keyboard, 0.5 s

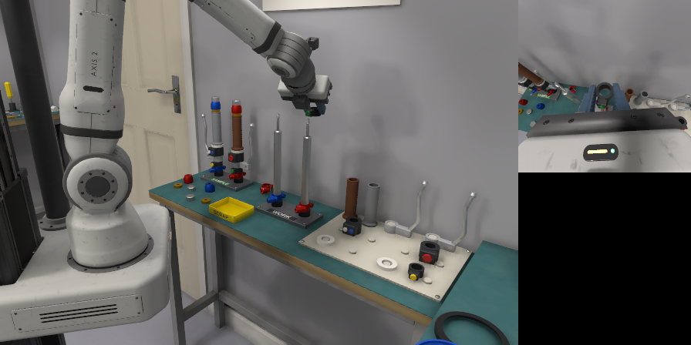R 137 182 948, 35 61 71, 89 1 -45, 30. Camera 499, 0 35 94, 100 0 0

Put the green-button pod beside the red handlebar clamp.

> a11 f2 w20 q1 x10
